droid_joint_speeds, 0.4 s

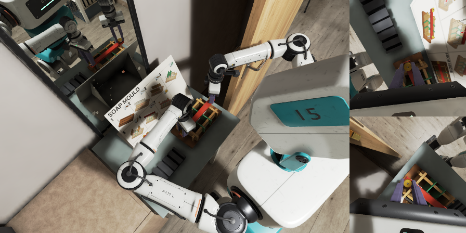R joints 102 30 -101 96 -80 84 -159, 472 -122 950, 0 0 -100, -68 73 0, 27. L joints 94 32 -90 106 -87 91 161, 426 105 947, 1 0 -100, 100 -6 1, 25. Torso joints 355. Base. Camera 114 339 1856, 39 -25 -89, -62 -78 -5

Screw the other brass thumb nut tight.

[0.02, -0.01, -0.03, -0.01, 0.02, -0.01, 1.03, 0.85, -0.02, 0.00, 0.03, 0.00, -0.02, 0.02, -1.02, 0.85, 0.000, 0.000, 0.000, 0.000]
